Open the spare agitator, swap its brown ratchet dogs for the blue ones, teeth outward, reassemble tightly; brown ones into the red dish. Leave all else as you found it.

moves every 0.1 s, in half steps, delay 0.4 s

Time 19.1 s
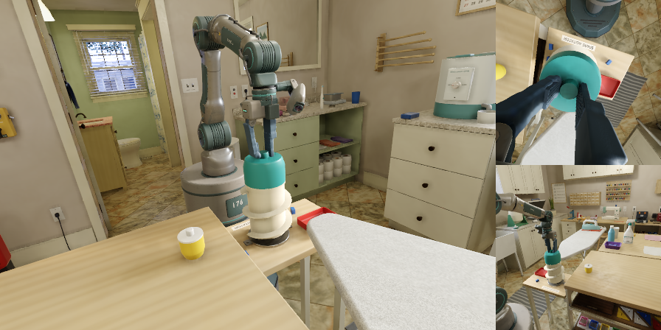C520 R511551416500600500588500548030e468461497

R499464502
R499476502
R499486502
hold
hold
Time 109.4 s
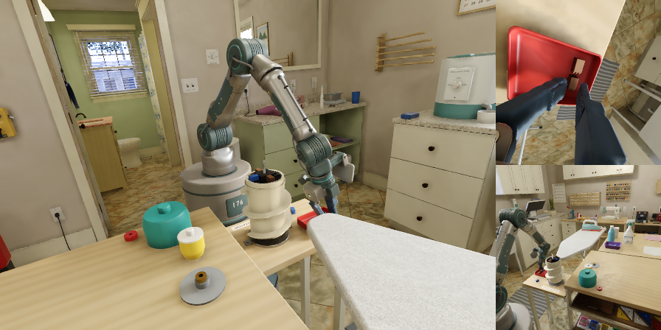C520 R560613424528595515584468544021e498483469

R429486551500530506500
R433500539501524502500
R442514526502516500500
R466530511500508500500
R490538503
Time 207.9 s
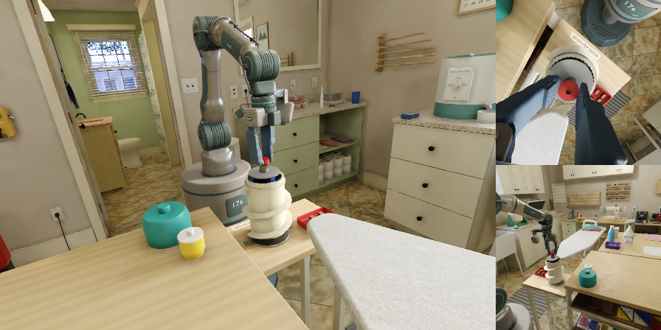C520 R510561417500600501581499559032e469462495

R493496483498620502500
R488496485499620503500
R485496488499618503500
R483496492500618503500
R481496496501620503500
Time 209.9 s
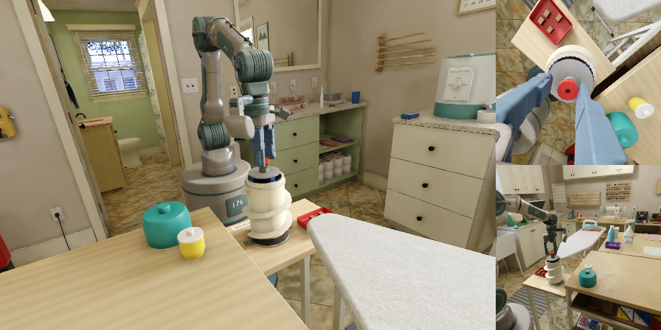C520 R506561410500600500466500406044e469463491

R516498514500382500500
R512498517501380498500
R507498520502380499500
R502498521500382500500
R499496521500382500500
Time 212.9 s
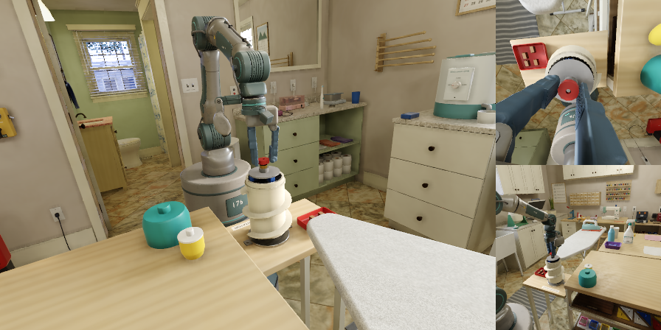C520 R503561414500600500400500508032e467462496

R516496509498618499500
R518496505499618497500
R518496501499620498500
R518496497498620498500
R515496493498618498500
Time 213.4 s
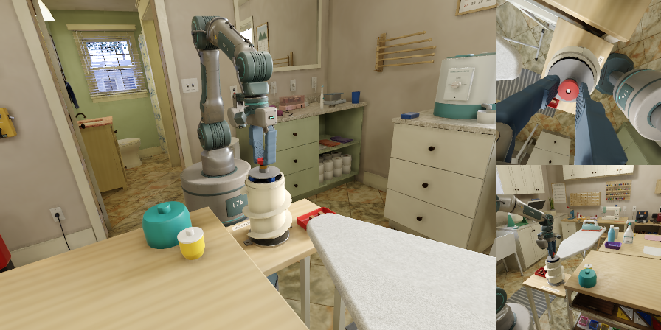C520 R506561418499600500462500593032e468461497

R513496490497618499500
R511496488497620500500
R508496485497620500500
R504496484497618501500
R501496484498618501500
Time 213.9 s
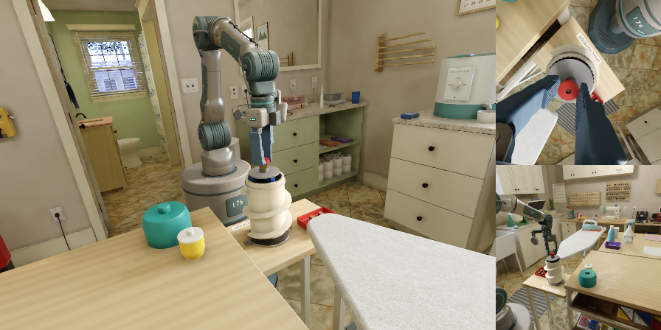C520 R510561417500600501566499575032e469462495

R495496484498620502500
R492496485498620502500
R489496487499618503500
R486496490499618503500
R484496493500620503500
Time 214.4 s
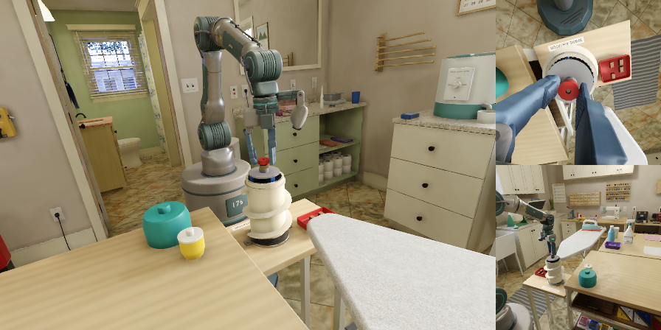C520 R511561413502600500593499464032e470463492

R483496497501620503500
R483496501501618503500
R482496504502616502500
R485496508502608502500
R488496509503594501512
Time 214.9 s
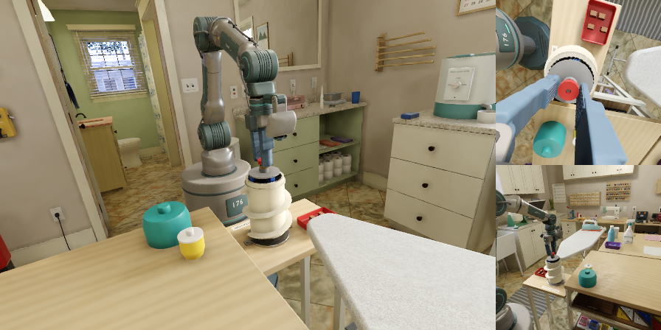C520 R508561410501600499520499402032e469463492

R492496507503556501500
R497496505501520502500
hold
R500498503500492500500
R504498496501454499500
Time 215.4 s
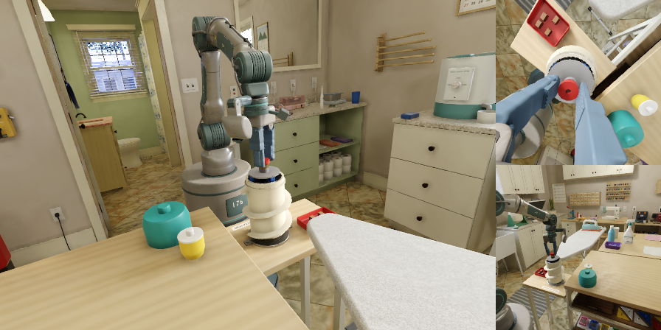C520 R504561411501600499431500427040e468463493

R510498493500410500500
R515498493501388502500
R518496496500382500500
R518498499500380500500
R518498508500380500500
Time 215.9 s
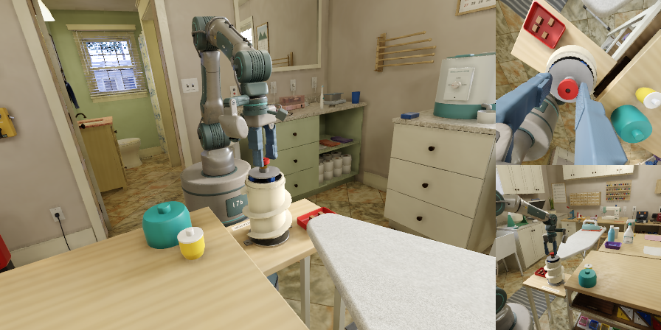C520 R505561410501600500446500416044e469463492

R518498512500382500500
R513498515501382498500
R510498517501380498500
R508498519500380500500
R505498522500382500500
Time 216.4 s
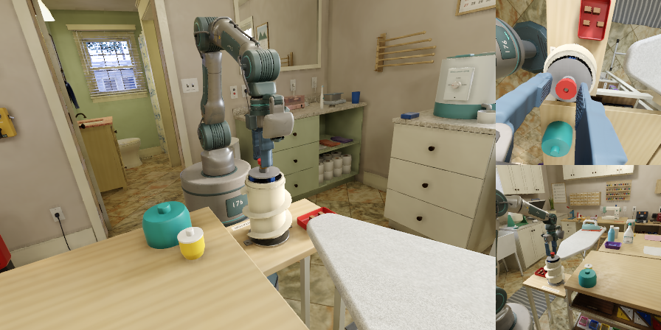C520 R510561410500600500551500414044e471464491

R500496523500382500500
R495496520500380500500
R491498519502380500500
R488498517502382501500
R484498515500382500500
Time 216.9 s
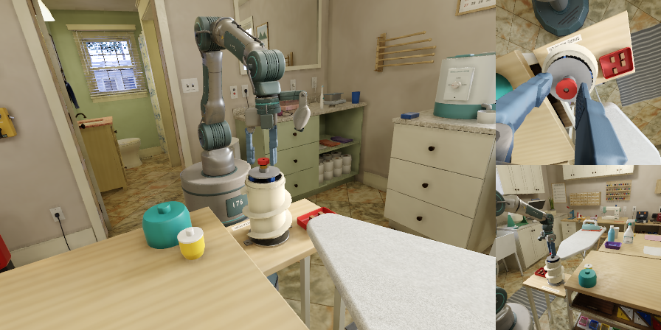C520 R512561415500600499598500518044e470463494

R481498512500380500500
R479496507501380502500
R480496502502382501500
R482498499502382500500
R483498495500380500500
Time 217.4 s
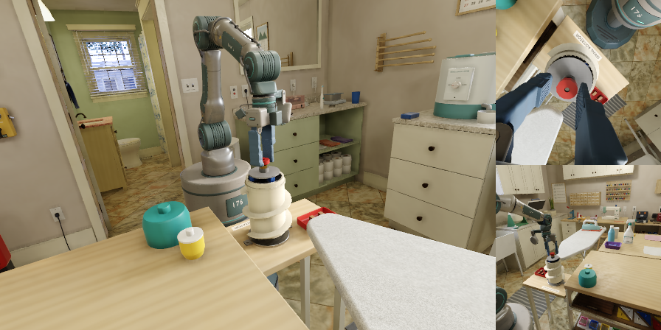C520 R509561418500600499538501593044e468461498

R484498491500380500500
R488498486500380500500
R492498483500382500500
R497498486498392501500
R501498489498408501478
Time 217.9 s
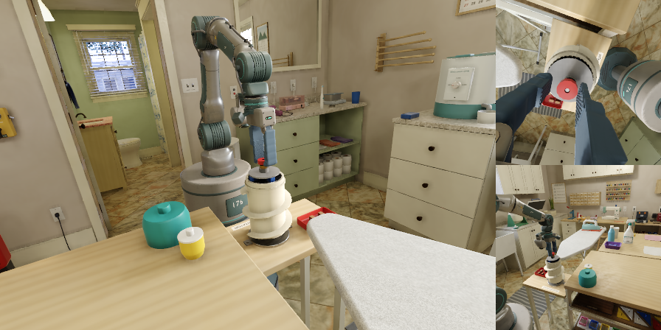C520 R504561418500600500434500575044e467461498

R501498494500444500500
R500498498500480500500
hold
hold
hold
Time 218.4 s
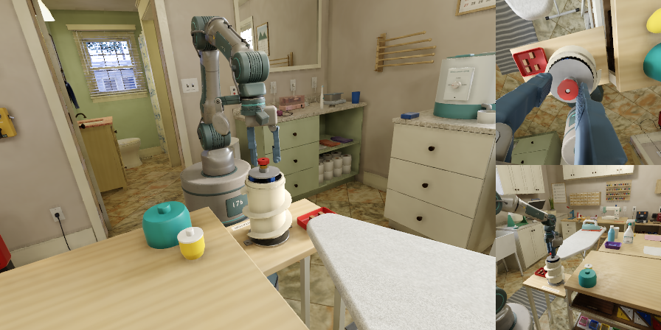C520 R503561413500600500401500486037e467462495

hold
hold
R499496510498548498500
R500496516498594498500
R504496518500614498500
R507496517500618498500
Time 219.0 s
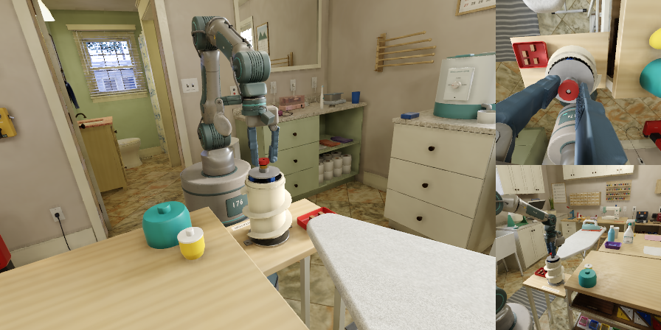C520 R503561413500600500401500485031e468462495

R511496515499618498500
R514496512499618498500
R516498509498620499500
R518498505498620499500
R518498501498618499500
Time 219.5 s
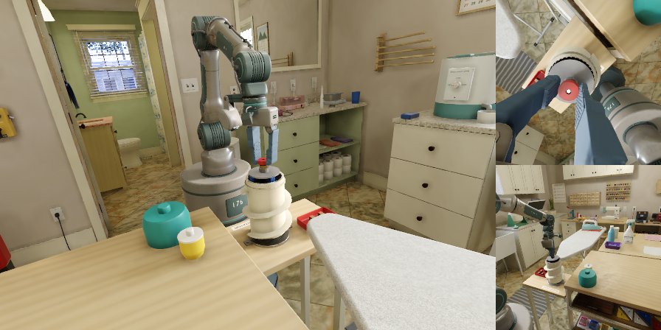C520 R504561417500600500434500575031e467461497

R518498497498618500500
R517498493498620498500
R515498489497620499500
R512498486497618500500
R509498484497618500500
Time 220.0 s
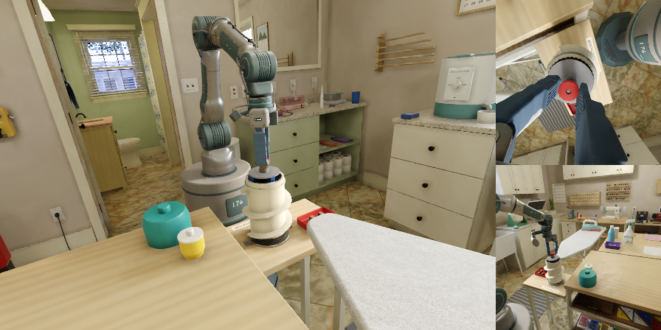C520 R509561418500600501548499588031e468462496

R505498482497618501500
R501498482498618501500
R497498482498620502500
R493498483498620502500
R490496485499618503500
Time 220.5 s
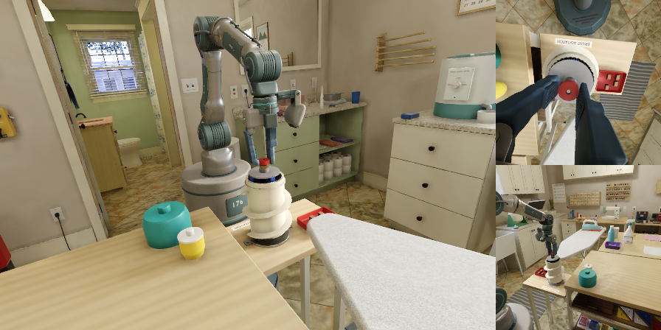C520 R511561415501600501600499507031e470463493

R487496487499618503500
R483496492500620503500
R481496496501620503500
R481496500501618503500
R482496503502616502500
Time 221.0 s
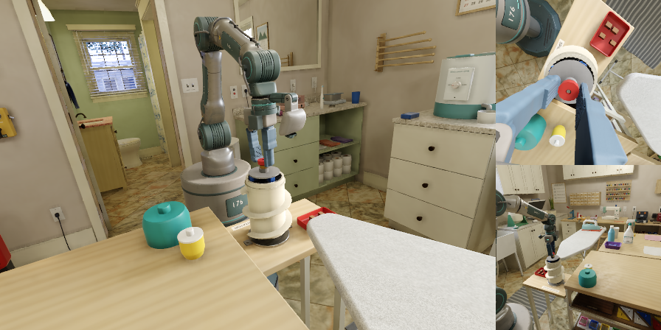C520 R509562411501600500551499414031e470463491

R483498506500608502500
R486498507501594502512
R491496505501556502500
R495496504501520502500
hold
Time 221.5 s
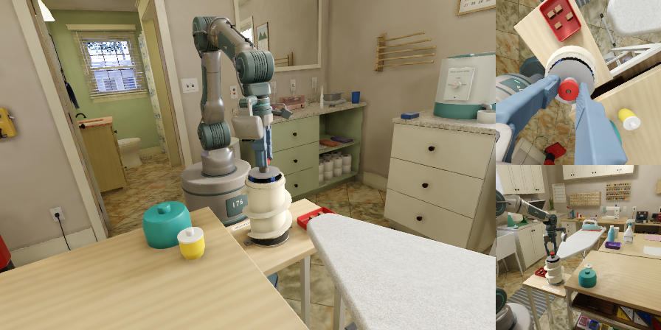C520 R505562411501600499448500414031e469463492

R500500503500492500500
R506498497500452500500
R510498493500410500500
R514498492500388500500
R516498496500382500500
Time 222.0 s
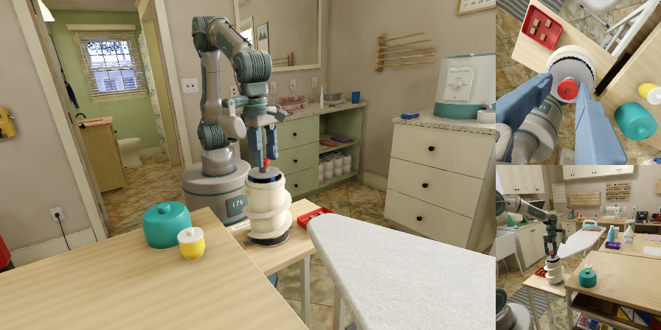C520 R504561411500600500430500429044e468463493

R519496501500382500500
R518498506500382500500
R516498511500380500500
R515498515500380500500
R512498517501382498500
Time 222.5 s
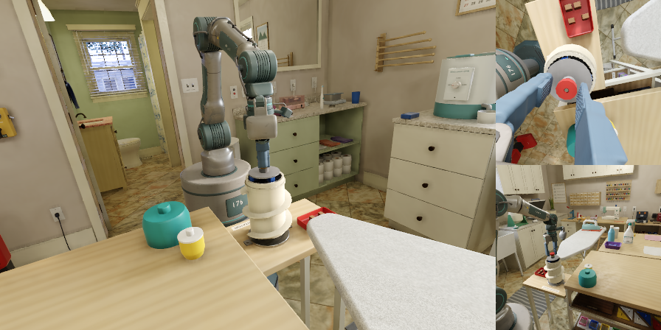C520 R508561409500600500520500402044e470464490

R508498519502382499500
R504498520500382500500
R500496523500380500500
R495496522500380500500
R491498519502382500500
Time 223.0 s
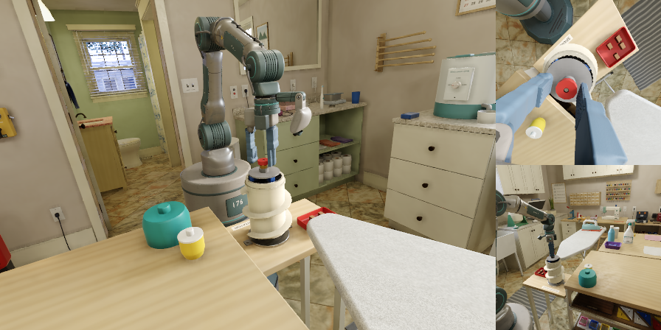C520 R512562413500600500599500485044e471463492

R487498516502382501500
R484498516500382500500
R481498512500380500500
R482498508500380500500
R482498501500382500500
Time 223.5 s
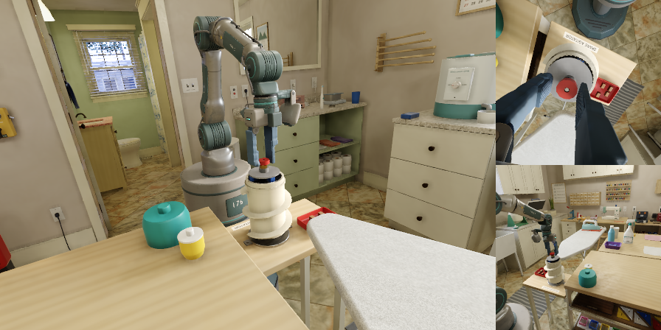C520 R510562417500600500566500575044e469462496

R480496497500382500500
R481496493500380502500
R485498490499382502500
R491498489500392500500
R495498488500408500478
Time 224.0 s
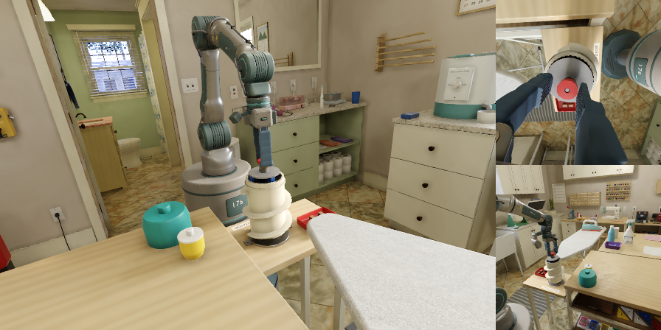C520 R505562418501600500463501593044e467461498

R499498494500444500500
hold
R501498502498498501500
R501498502
hold
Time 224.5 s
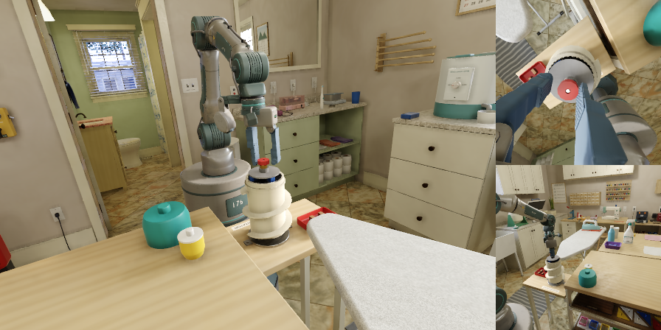C520 R503562415501600500405501531036e467462496

hold
hold
R502498508500546500500
R506496513500594500500
R511496515500616500500
R514496512500618500500
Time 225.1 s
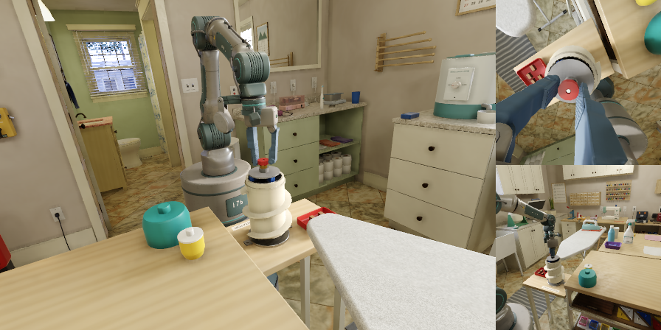C520 R503562415500600500405500530032e467462496

R516498509498618499500
R518498505498618499500
R518498501498618499500
R518498497498618500500
R517498493498620500500
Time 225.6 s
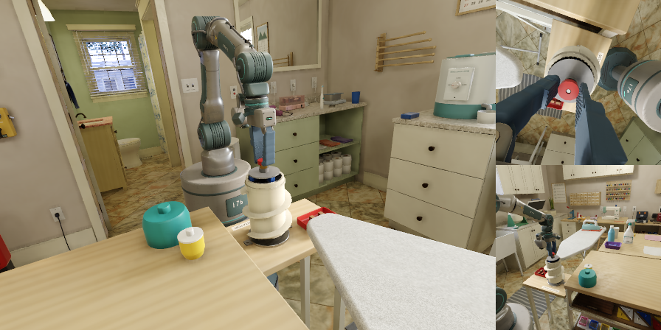C520 R506562418500600500473500596032e467461497

R515498489497620499500
R511498487497618500500
R508498485497618500500
R504498484497618501500
R501498484498618501500
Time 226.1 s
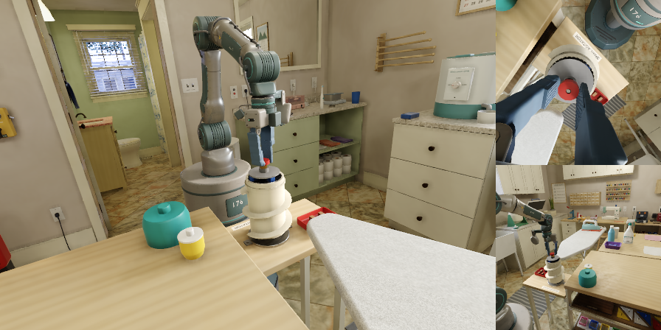C520 R510562417500600501575499567032e469462495

R497498484498618502500
R494498485498620502500
R490498487499620503500
R488496489499616503500
R501498504500486500500
